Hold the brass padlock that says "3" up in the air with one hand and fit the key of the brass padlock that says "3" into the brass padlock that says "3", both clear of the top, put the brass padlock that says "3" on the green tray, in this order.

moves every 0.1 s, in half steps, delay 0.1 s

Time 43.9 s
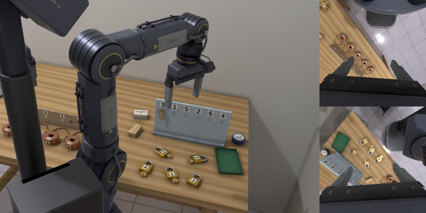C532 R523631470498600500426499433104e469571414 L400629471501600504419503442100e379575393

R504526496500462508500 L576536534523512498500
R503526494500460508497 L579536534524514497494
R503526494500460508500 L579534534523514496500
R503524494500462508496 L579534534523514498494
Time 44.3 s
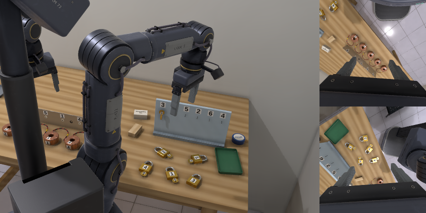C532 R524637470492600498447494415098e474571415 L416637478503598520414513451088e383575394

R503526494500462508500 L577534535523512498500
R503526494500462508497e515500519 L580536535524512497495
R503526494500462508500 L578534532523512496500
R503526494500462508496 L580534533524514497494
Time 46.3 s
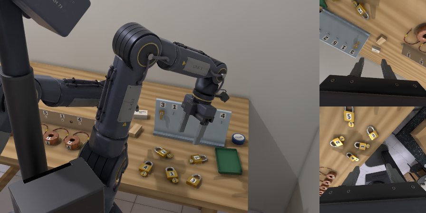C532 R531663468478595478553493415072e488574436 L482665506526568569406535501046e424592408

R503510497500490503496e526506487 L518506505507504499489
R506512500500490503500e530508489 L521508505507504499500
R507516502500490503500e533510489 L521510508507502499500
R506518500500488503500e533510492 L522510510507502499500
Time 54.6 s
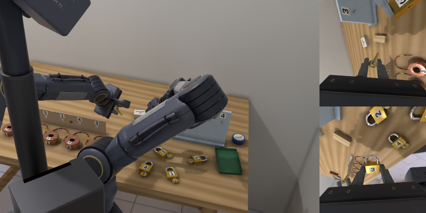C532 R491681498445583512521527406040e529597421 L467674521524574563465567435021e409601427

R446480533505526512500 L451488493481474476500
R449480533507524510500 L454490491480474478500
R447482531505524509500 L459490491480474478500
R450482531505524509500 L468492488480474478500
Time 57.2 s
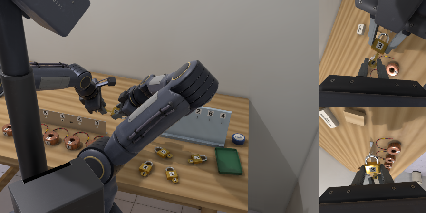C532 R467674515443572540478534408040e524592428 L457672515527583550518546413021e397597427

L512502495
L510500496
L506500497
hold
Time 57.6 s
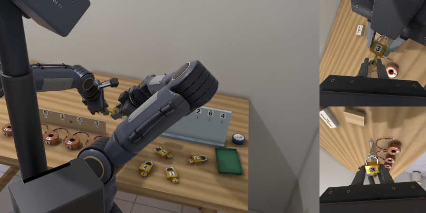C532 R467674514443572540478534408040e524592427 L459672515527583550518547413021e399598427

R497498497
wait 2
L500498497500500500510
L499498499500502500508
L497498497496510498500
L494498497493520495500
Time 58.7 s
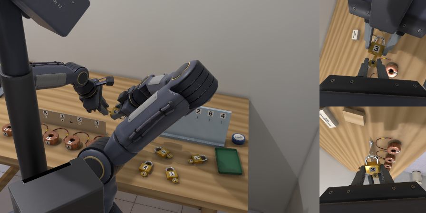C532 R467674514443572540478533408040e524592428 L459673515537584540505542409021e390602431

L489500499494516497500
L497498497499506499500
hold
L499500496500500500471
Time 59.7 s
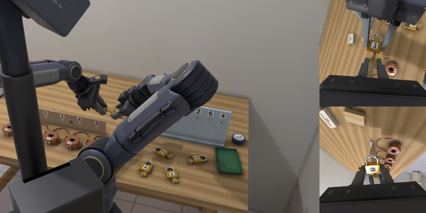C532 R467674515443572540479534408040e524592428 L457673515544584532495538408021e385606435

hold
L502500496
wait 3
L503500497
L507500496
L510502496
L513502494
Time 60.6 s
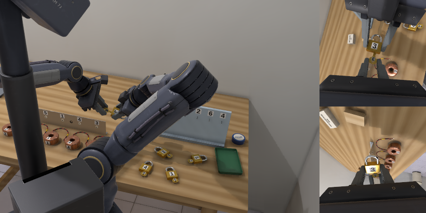C532 R467674515444572540478534408040e524592428 L458673515544584532495538408021e386606435

L513502494
L514502495
L514504495
L514504495
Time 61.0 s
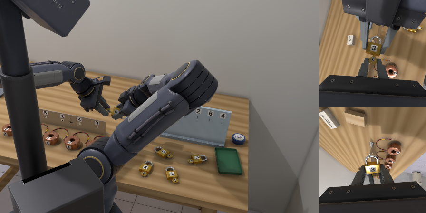C532 R468674515444572540478534408040e523592428 L460674515543584532495538408021e387606435

L512502495
hold
hold
L502498496501500501500
L496496496501500501513
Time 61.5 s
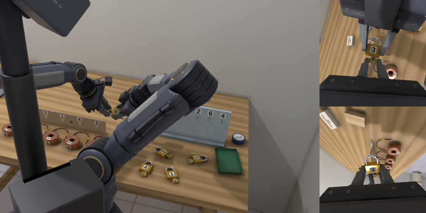C532 R468674515444573540478534408040e523592428 L461674515543584532495538408021e388607435

hold
L499496496500500500500
L500498497
hold
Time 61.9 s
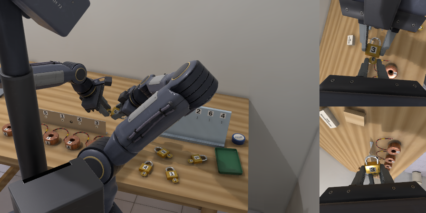C532 R467674514443572540478533408040e524592428 L460674514543584533495538408022e388606435

hold
L497496497
R500500497 L495490494
R501502499 L491480490
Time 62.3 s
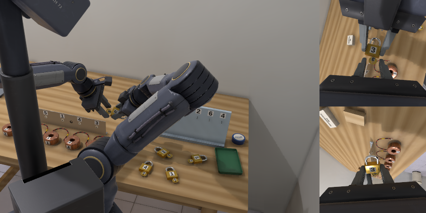C532 R467674515443572540478534408040e524592428 L460674514543584533495538408034e388606435

R503504500 L487468485
R511506501500502500500 L484464485
R540510494497510500500 L486472488
R572512487493518501500e499498472 L492484491
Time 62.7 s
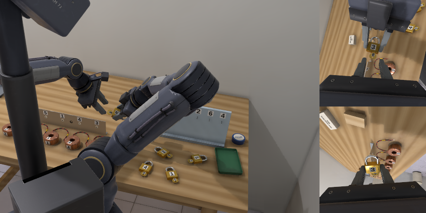C532 R469676515443572540478533408040e524592428 L457668512543584533495539408034e386603432

R597514482490526501500e495496461 L496490493
R607516482487530501500e496498463 L495490494
R610516482487530501500 L495490494
R609516480487530501500 L495488494
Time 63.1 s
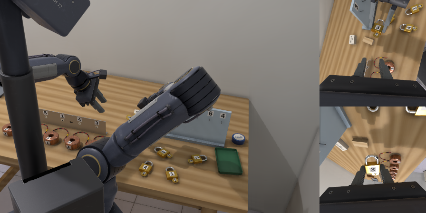C532 R489679512451575544460526412040e524592421 L456666511543584533495538408034e385601431

R611516480487530501500 L495488494
R609516480489530499500 L493486493
R609516480487530498500 L493488493e493498498
R610516479486530499500 L493488493e493500498
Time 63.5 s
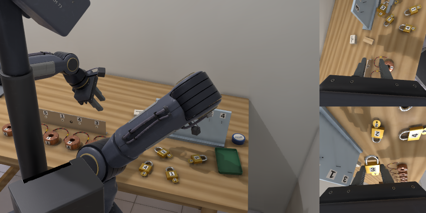C532 R512683508460579547442518421040e524593416 L455663510543584533495538408034e384600430

R610516479487530501500 L495490494e496498498
R609518480487530501500 L495488494e497496497
R613518479489530499500 L495488494
R610516479489530499500 L495490494
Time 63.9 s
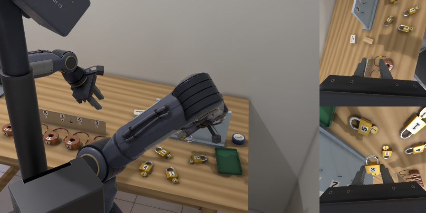C532 R535687504470583547426511433040e525594417 L454661510543584533495538408034e382599429

R610516479487530501500 L495490494
R610516479487532501500 L495490494
R609516480487530501500e521522524 L496492496
R607518479487530498500 L496492496
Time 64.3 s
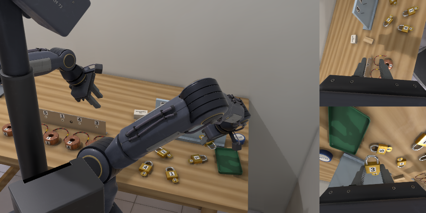C532 R558691500479587545413505450040e530598419 L453660509543584533495538408034e381598428

R596526484487532498500 L496492496
R576536488487532501500 L496494496
R545542497489528499500 L496494496
R520546501490524498500
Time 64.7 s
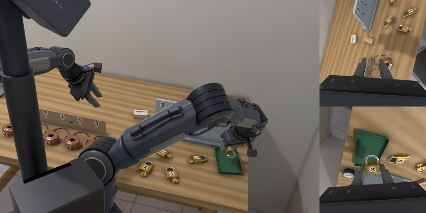C532 R576698497488591540405500470040e535604424 L453659508543584533495538408034e381597427

R503538503493518498500 L496494496
R500528503496512501500
R500514500
hold
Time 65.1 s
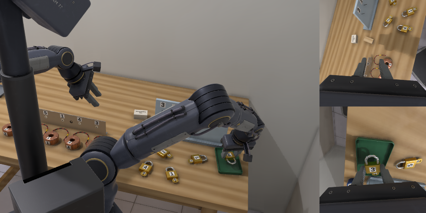C532 R578705498492593537402499481040e537607428 L452658508543584533495538408034e380597427

R499496499
hold
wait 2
R499506499499502499500
R499516499
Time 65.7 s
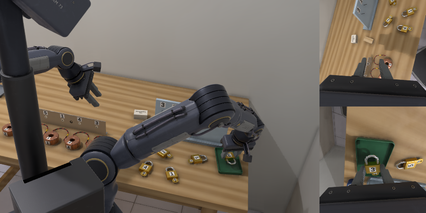C532 R578706498492593537402499481040e537607429 L453658508543584533495538408034e380597427

R497518500
R499512499
R499508499
R499508499
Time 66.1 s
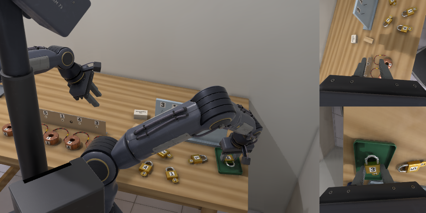C532 R577709498493593536402500482040e538609429 L453658508543584533495538408034e380597427

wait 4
R500500497500500500511
hold
hold
hold
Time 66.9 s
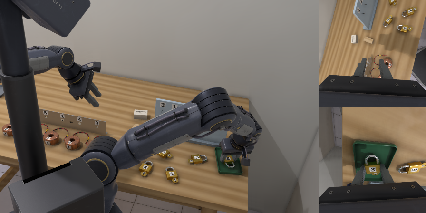C532 R577710498493593537402499482040e539610429 L452658508543584533495538408034e380597427

hold
R499498499
R497492497
R499480496
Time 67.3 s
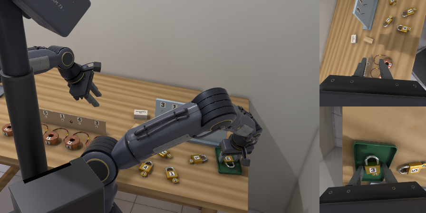C532 R577710498493593536402499482051e539610429 L453658508543584533495538408034e380597427

R500460492500500500505
R502440487
R502420485500500500505
R502406482
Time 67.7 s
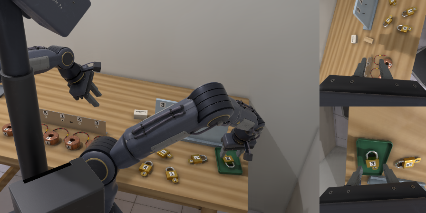C532 R578701496493593536402500482061e536605428 L453658508543584533495538408034e380597427

R502410482
R502426485
R502454490
R500478494
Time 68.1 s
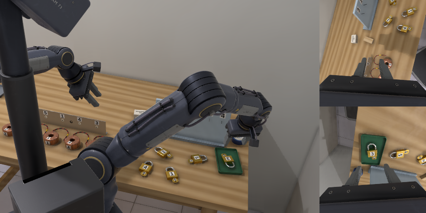C532 R578685493493593536402500482061e529597425 L452658508543584533495538408034e380597427

hold
R499498499
hold
hold
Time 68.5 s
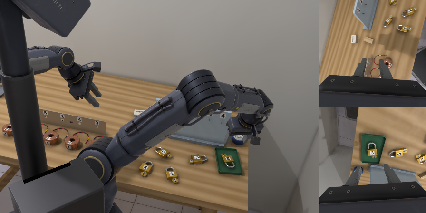C532 R578683493493593536402499482061e528596425 L453658508543584533495538408034e380597427

hold
hold
hold
hold
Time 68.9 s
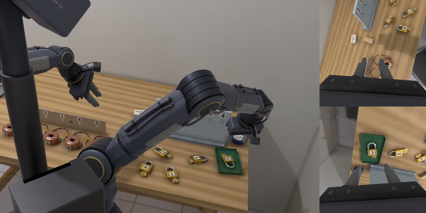C532 R578683493493593536402499482061e528596425 L452658508543584533495538408034e380597427

done
